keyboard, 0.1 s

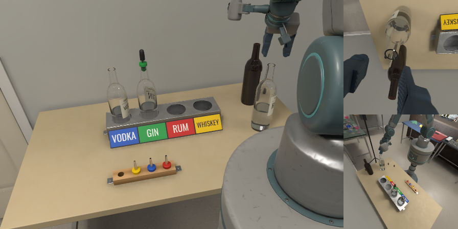R 300 389 848, 6 90 43, -98 -3 18, 50. Base. Camera 717, -3 60 80, 100 5 0

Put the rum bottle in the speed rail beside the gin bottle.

> d2 f10 w1
